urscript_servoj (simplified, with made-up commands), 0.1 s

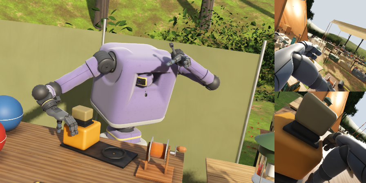R joints -11 54 46 92 94 -73 -43, 413 -579 82, 21 18 -96, 91 33 26, 83, tips 17 -11 104, 26 92 106, 7 92 106. L joints 86 18 -57 135 20 -88 130, 459 -42 383, 34 -89 -30, -94 -30 -19, 83, tips 17 11 104, 26 -92 107, 7 -92 107. Torso joints 250. Camera 1522 -1033 617, -78 57 -27, 56 82 12
right: servoj([-0.1910, 0.9339, 0.7993, 1.6088, 1.6478, -1.2676, -0.7493])
right: rq_move(0)
right: set_thumb([0.017, -0.011, 0.104])
right: set_index([0.026, 0.092, 0.106])
right: set_middle([0.007, 0.092, 0.106])
left: servoj([1.4941, 0.3195, -1.0022, 2.3619, 0.3415, -1.5282, 2.2721])
left: rq_move(0)
left: set_thumb([0.017, 0.011, 0.104])
left: set_index([0.026, -0.092, 0.107])
left: set_middle([0.007, -0.092, 0.107])
set_torso([0.250])

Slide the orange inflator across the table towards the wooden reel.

right: servoj([-0.2100, 0.9134, 0.8076, 1.6613, 1.6394, -1.2686, -0.7296])
right: set_index([0.026, 0.092, 0.107])
right: set_middle([0.007, 0.092, 0.107])
